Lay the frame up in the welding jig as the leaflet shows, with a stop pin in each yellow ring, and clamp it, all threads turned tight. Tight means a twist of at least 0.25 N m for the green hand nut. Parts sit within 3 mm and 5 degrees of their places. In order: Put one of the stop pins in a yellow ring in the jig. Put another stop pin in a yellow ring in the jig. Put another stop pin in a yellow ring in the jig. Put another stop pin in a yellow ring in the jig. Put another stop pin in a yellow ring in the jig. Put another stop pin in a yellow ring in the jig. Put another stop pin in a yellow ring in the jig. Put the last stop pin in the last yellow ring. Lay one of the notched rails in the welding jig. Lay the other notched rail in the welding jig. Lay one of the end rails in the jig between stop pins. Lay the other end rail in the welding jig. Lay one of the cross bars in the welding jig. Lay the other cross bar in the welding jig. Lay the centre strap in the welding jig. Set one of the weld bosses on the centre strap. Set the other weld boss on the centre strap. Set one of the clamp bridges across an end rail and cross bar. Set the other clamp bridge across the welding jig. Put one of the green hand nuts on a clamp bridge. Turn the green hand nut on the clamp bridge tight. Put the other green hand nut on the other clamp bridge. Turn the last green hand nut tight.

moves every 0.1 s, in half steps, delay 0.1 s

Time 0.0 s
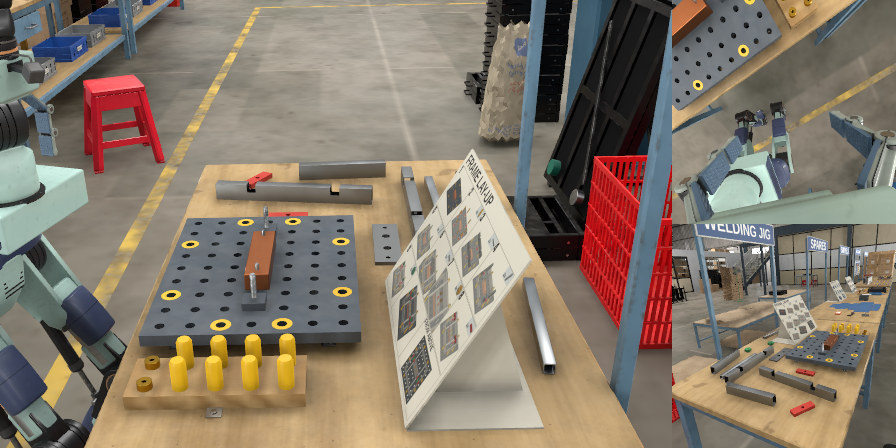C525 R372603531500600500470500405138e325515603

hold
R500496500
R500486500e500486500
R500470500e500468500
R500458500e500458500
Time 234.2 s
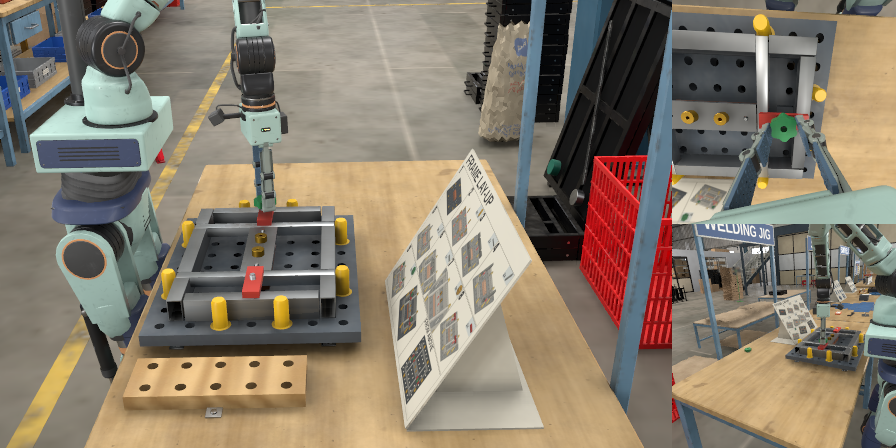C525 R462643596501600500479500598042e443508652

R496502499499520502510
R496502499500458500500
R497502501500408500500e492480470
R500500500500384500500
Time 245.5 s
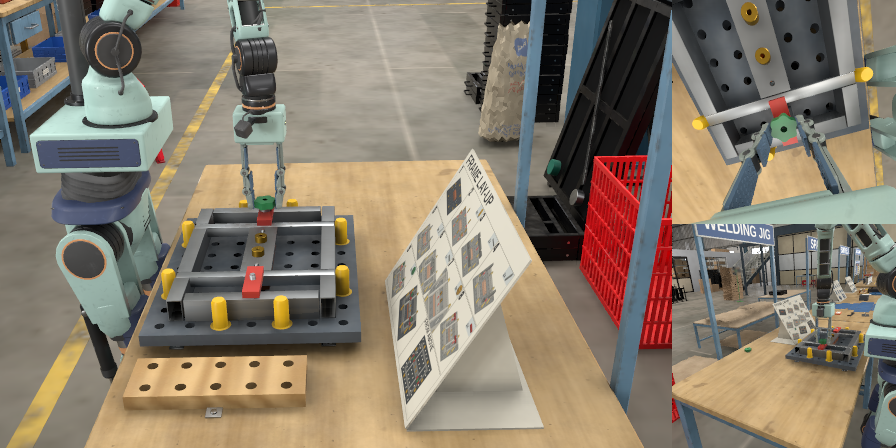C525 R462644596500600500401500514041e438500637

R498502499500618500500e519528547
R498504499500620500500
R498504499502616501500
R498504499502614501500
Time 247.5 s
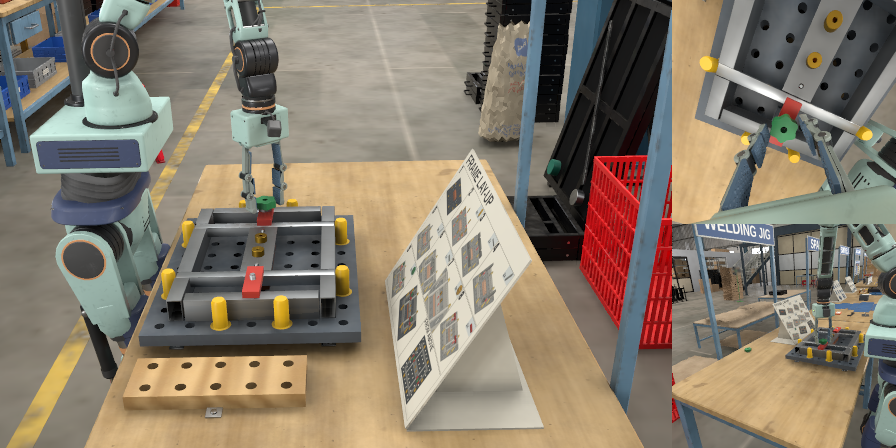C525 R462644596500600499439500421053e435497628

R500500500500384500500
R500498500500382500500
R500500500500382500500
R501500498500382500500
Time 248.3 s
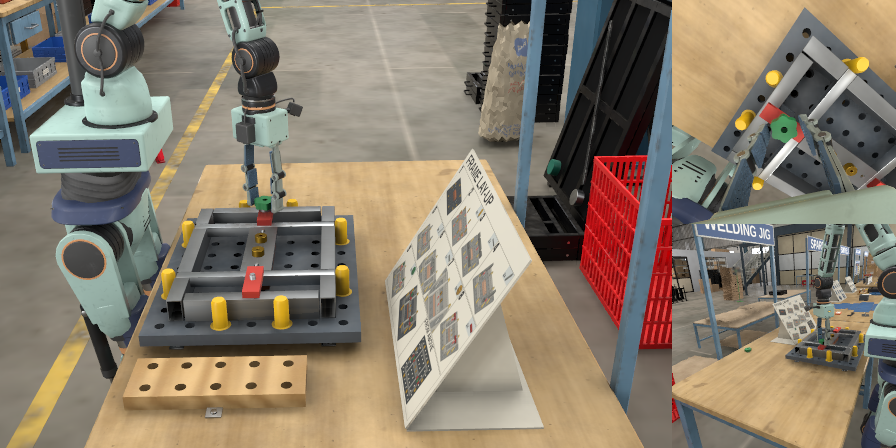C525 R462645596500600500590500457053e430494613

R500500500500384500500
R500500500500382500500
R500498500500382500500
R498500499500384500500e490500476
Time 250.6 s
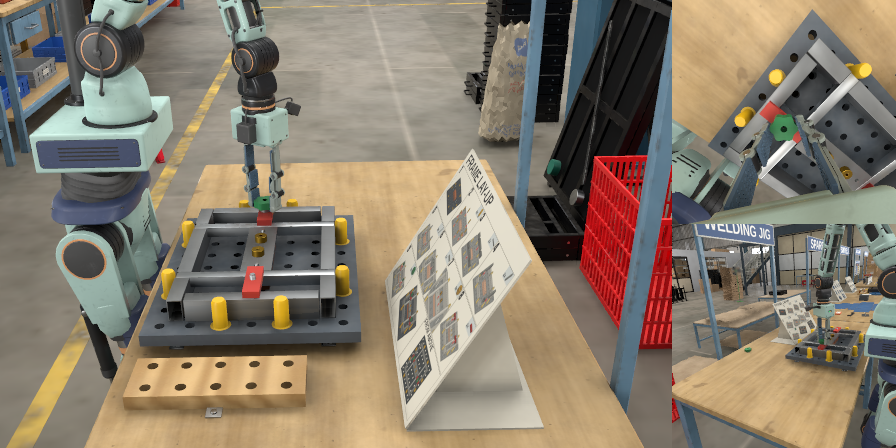C525 R462644596500600500569500428041e431494616

R500502500500620500500
R500502500500618500500
R500502500500620500500
R500502500500620500500e518512541
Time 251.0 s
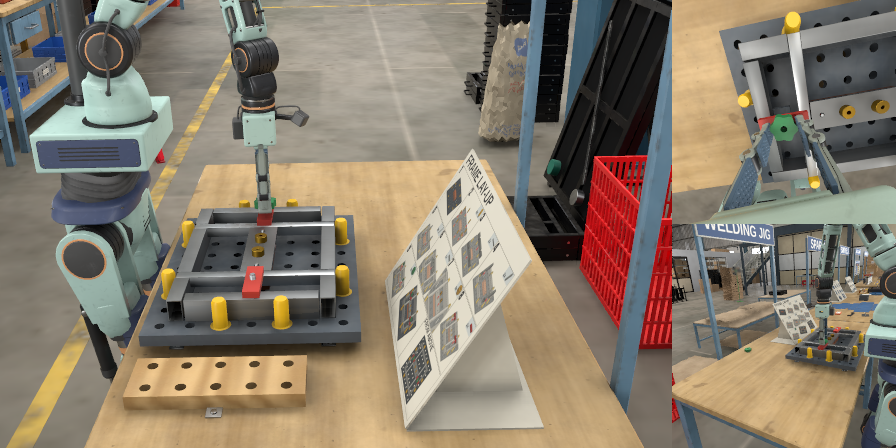C525 R462644596500600499486500401041e434495624

R501502498500618500500
R501502498500618500500
R501502498500620500500
R501502498500618500500
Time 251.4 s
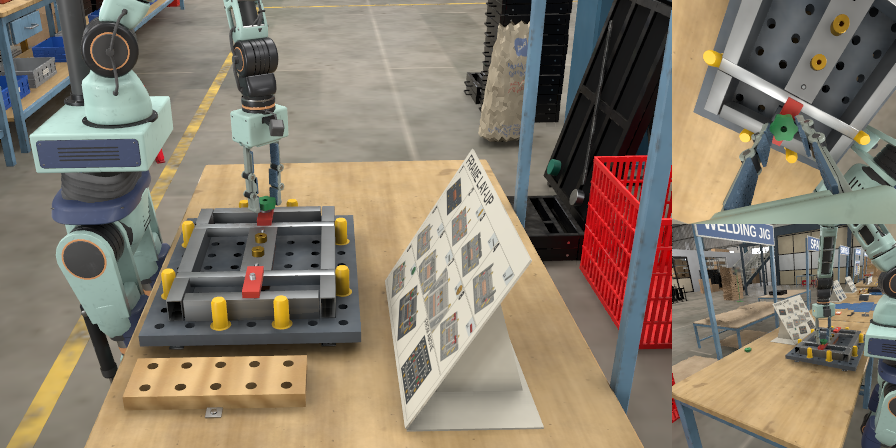C525 R462644596500600499420500440041e436497631

R499502497500620500500e518522544
R499502497500618500500
R498504499500618500500
R498504499500618500500e520528545
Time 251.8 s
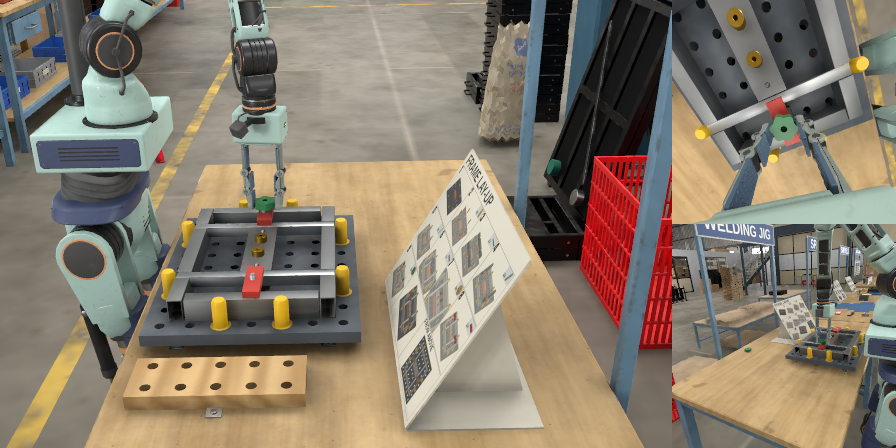C525 R462644596500600499406500535041e440502642

R498504499500618500500
R498504499500616500500
R498504499502614501500e519534543
R498504499502606501500
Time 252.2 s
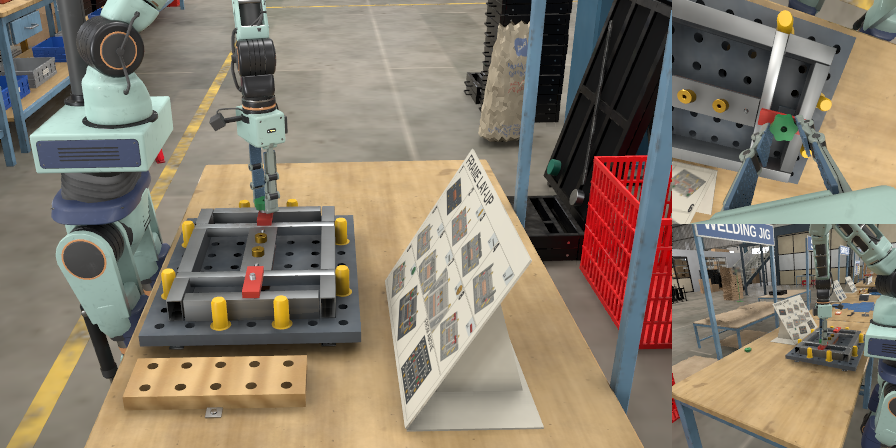C525 R462644596501600500469501595041e444509652

R498504499502568501500
R498504499502522501511
R497504501502462501500
R497502501500412500500
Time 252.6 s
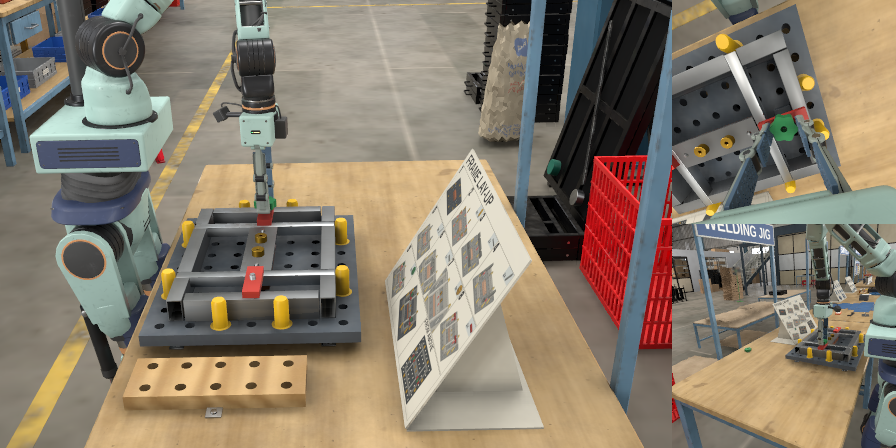C525 R462645596500600499505501600046e445510653

R498500499500392500500
R500500500500388500500e489476463
R502500501500390500500
R499498502500390500500
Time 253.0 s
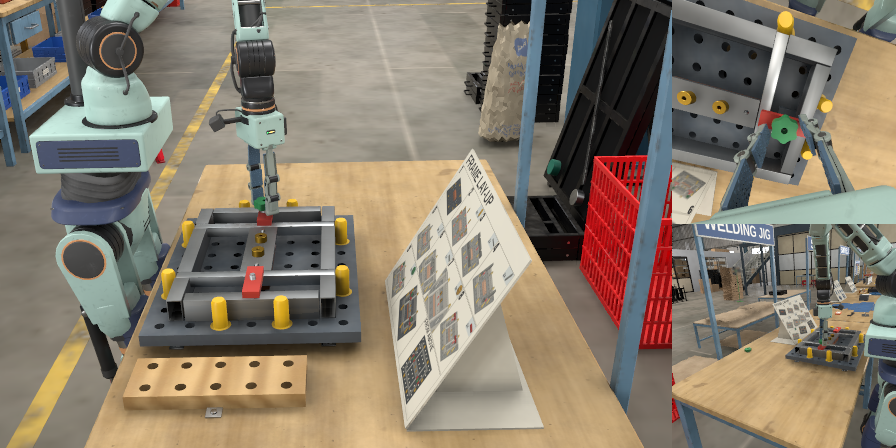C525 R462645596500600499439501580052e442506647

R500498500500388500500
R500500500500390500500
R500500500500390500500
R500500500500390500500
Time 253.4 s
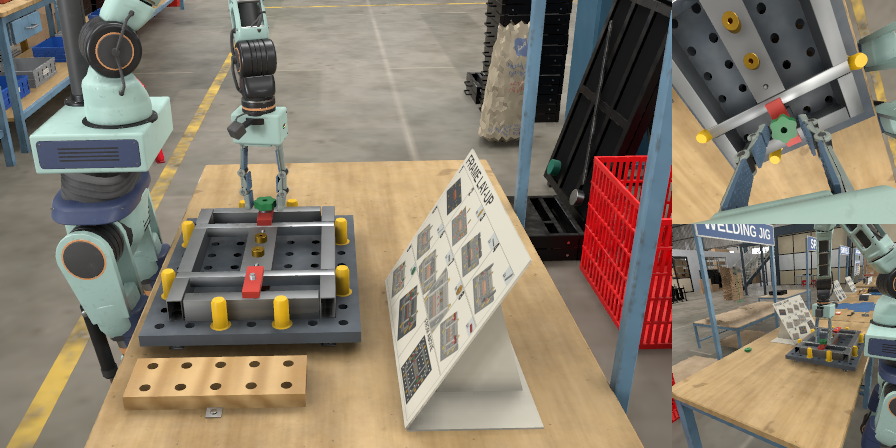C525 R462645596500600499400500509052e439501638

R500500500500390500500e488488468
R500500500500390500500
R500500500500390500500
R500498500500396500480
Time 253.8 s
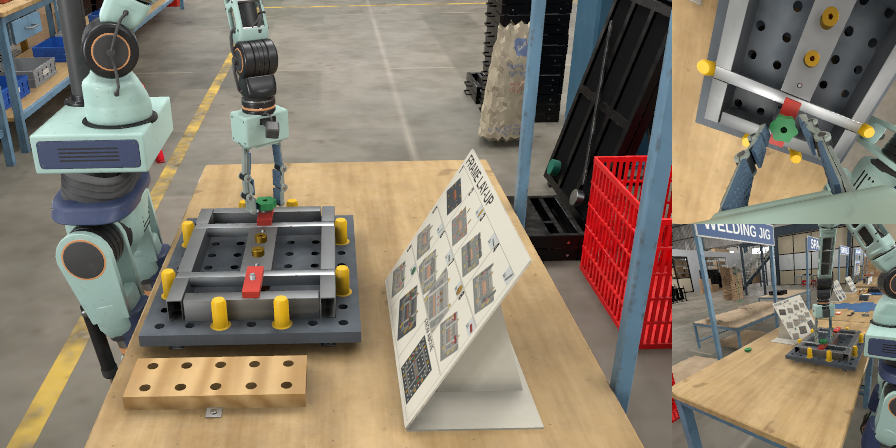C525 R462645596500600500435500424052e436497627

R500498500500432500500
R500500500500472500500
R500502500500492500500
hold
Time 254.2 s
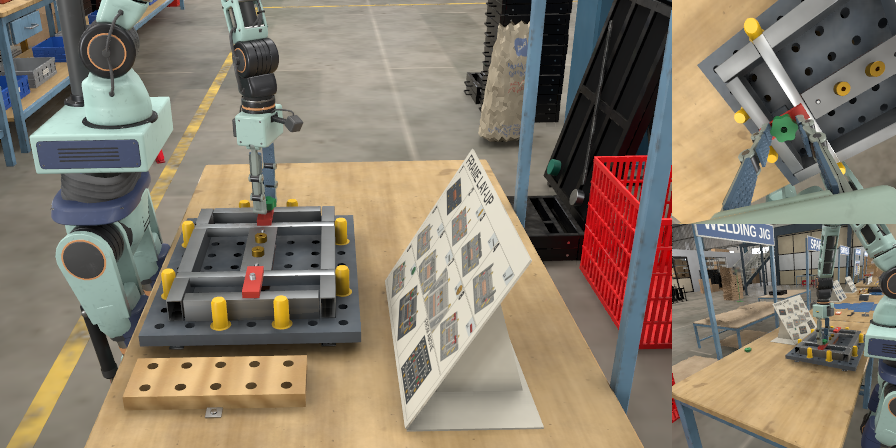C525 R462645596500600500471500404043e434496624

hold
hold
hold
R500500500500534500500
R500500500500568500500
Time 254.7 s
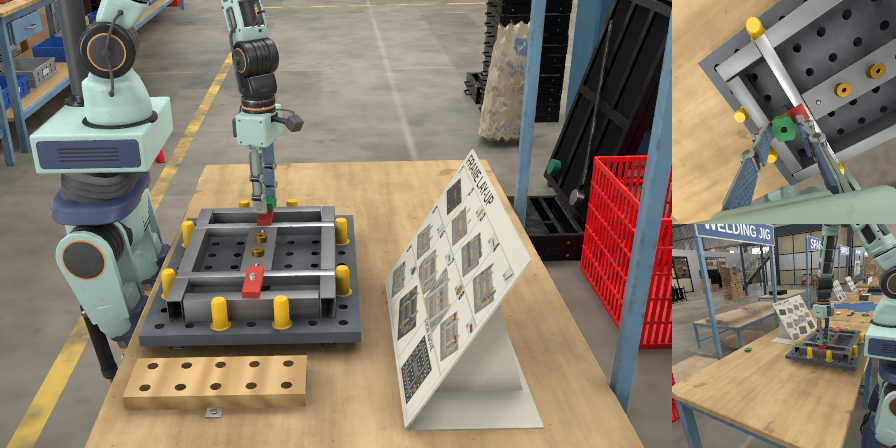C525 R462645596500600500463500407042e434496625

R500500500500580500500
R500500500500582500500
R500500500500580500500e515512535
R500500500500576500500
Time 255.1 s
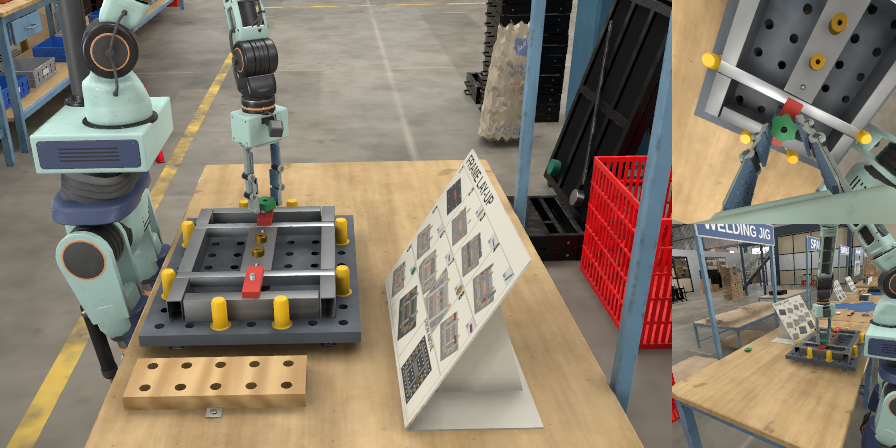C525 R462645596500600499417500445042e437498631

R500500500500570500500
R500500500500560500500
R500500500500556500500
R500500500500554500500
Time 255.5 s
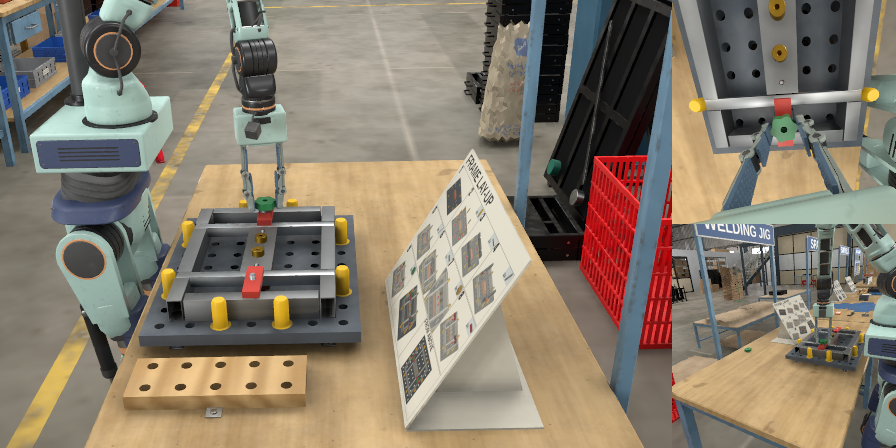C525 R462645596500600499401500490042e438500637

R500500500500554500500
R500500500500552500500
R500502500500548500500
R500502500500540500500
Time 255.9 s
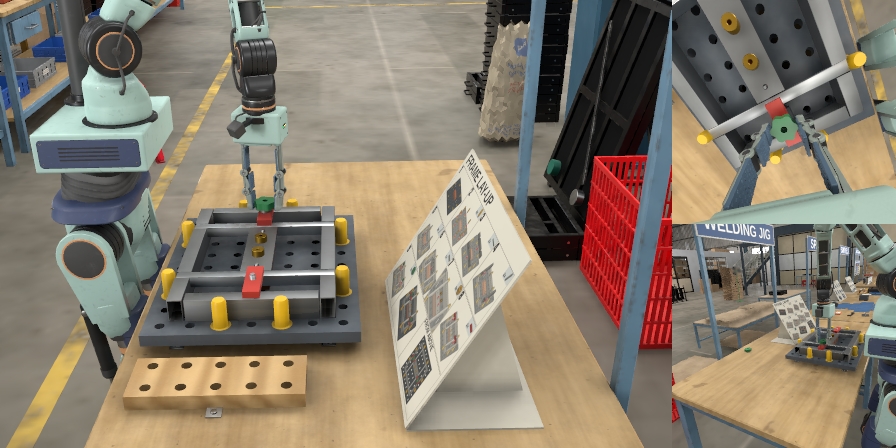C525 R462645596500600499404501528042e440502641

R500502500500538500500e507512517
R500502500500536500500
R500502500500538500500
R500502500500536500500
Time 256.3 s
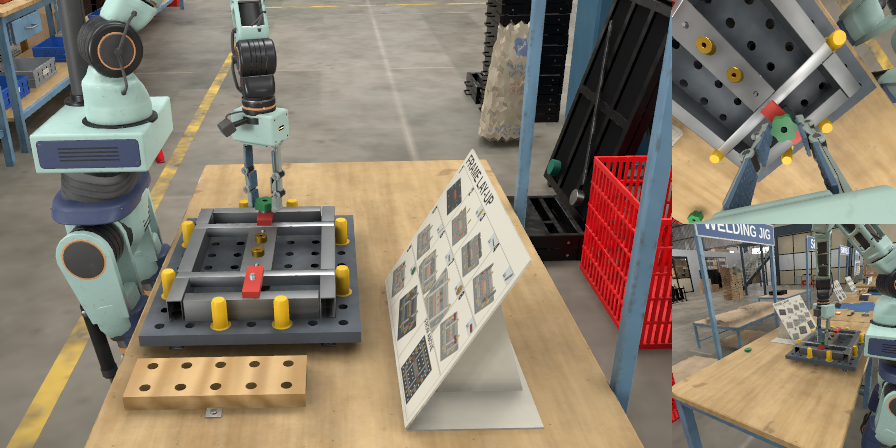C525 R462645596500600499416501554042e441503644

R500500500500494500500
hold
hold
hold
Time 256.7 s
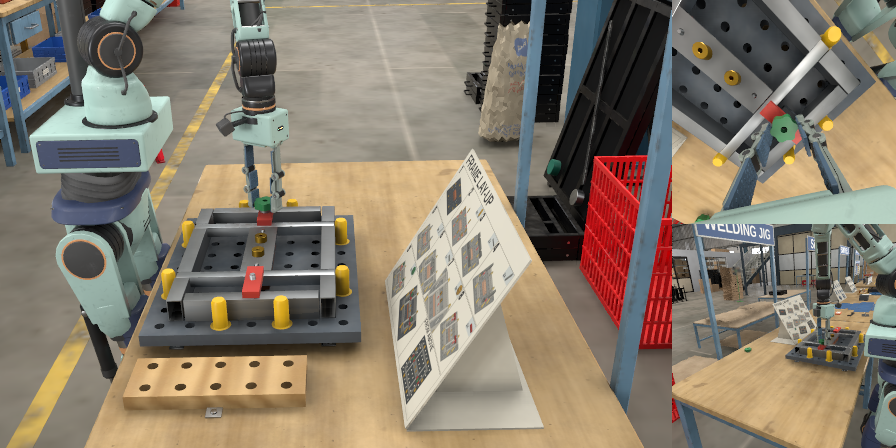C525 R462645596500600499415501552042e441503644

hold
R500500500500518500500
R500500500500538500500
R500500500500544500500
R500500500500538500500
